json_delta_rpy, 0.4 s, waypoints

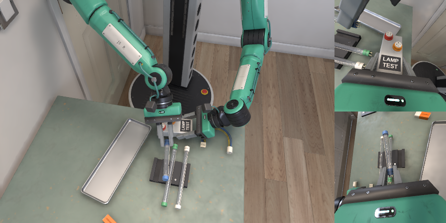R 687 214 97, 54 34 -77, 33 -93 -18, 17. L 581 230 31, 24 -80 -55, -96 -29 1, 62. Camera 1061 341 824, -55 -19 -82, -35 94 2

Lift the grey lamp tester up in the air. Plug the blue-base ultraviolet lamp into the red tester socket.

{"right": {"position": {"x": -24.2, "y": 38.5, "z": 58.4}, "rotation": {"roll": 13.9, "pitch": -9.2, "yaw": 19.3}, "grip": 0.00}, "left": {"position": {"x": -2.9, "y": 20.4, "z": 42.9}, "rotation": {"roll": -8.6, "pitch": 0.5, "yaw": -1.1}, "grip": 0.47}}
